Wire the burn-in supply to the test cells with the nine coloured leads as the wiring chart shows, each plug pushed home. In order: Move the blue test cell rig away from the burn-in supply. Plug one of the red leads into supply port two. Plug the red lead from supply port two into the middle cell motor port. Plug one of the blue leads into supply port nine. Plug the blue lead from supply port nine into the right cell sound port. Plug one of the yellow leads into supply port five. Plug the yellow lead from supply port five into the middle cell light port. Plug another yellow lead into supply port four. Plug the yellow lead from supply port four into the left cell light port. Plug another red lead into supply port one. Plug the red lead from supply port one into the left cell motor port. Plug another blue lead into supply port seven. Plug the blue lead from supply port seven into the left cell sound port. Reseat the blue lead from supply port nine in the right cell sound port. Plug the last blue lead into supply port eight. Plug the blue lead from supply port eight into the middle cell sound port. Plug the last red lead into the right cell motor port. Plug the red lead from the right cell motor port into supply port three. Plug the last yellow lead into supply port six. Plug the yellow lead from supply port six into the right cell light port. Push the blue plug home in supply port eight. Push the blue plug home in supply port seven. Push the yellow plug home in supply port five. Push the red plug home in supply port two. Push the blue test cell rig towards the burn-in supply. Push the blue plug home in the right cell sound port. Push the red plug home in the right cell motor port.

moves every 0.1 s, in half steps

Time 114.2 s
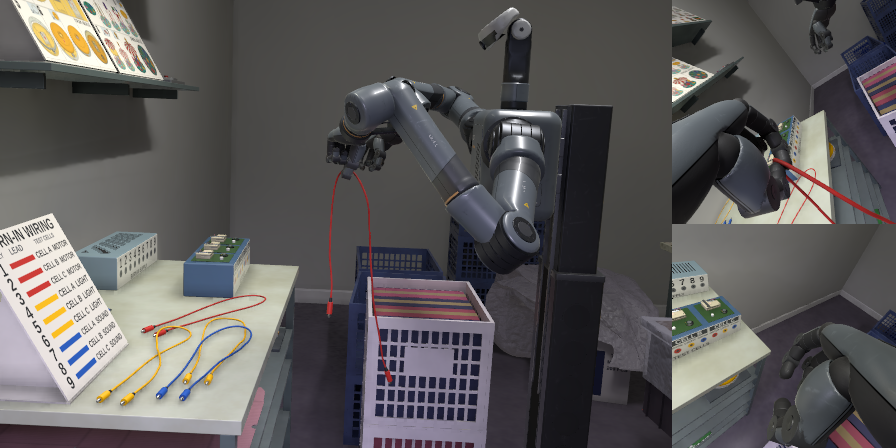C509 R525537736473594481456506590010t517528608i526565609m506543575r487540567e591487799 L506528620490593534528536411000t514456607i524453608m506455563r486457556e580551561

L472398484511504502500
L471398482511504502500
L469396481512502503500
L469396481512502503500
L470398484512502503500
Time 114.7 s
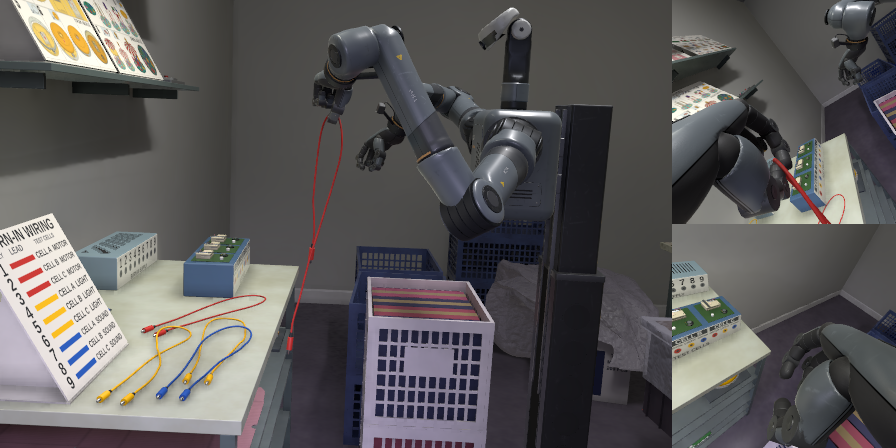C509 R525537736473594481456506590010t517528608i526565609m506543575r487540567e591487799 L498499615488589544524546414000t514456607i524453608m506455563r486457556e563537560

L470398484512502503500
L471398482512502503500
L471400482512502503500
L474414485509502504500
L481434489508502503500
